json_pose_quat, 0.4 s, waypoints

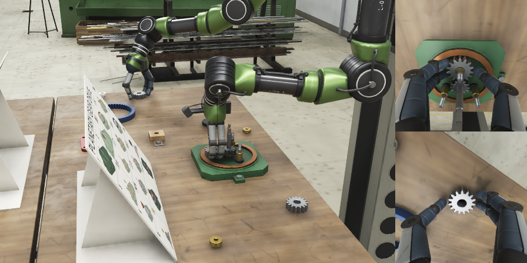R 636 -415 18, 0 0 -100, -74 -67 0, 55, tips 0 -36 145, 12 36 146, -12 36 147. L 421 131 47, 0 0 -100, 5 -100 0, 44, tips 0 31 145, 12 -29 147, -12 -29 147. Base. Camera 566 1309 622, -8 -91 -41, -100 8 0
{"right": {"position": [0.636, -0.415, 0.018], "rotation": [0.001, 0.913, -0.408, 0.001], "gripper": 0.055, "thumb": [0.000, -0.036, 0.145], "index": [0.012, 0.036, 0.146], "middle": [-0.012, 0.036, 0.147]}, "left": {"position": [0.421, 0.131, 0.047], "rotation": [0.000, -1.000, -0.024, 0.001], "gripper": 0.044, "thumb": [0.000, 0.031, 0.145], "index": [0.012, -0.029, 0.147], "middle": [-0.012, -0.029, 0.147]}, "base": [0.000, 0.000, 0.000]}

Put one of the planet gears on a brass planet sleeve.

{"right": {"position": [0.637, -0.415, 0.017], "gripper": 0.040, "thumb": [0.000, -0.028, 0.145], "index": [0.012, 0.028, 0.147], "middle": [-0.012, 0.028, 0.147]}, "left": {"position": [0.421, 0.131, 0.046], "gripper": 0.064, "thumb": [0.000, 0.041, 0.145], "index": [0.012, -0.042, 0.147], "middle": [-0.012, -0.041, 0.147]}}
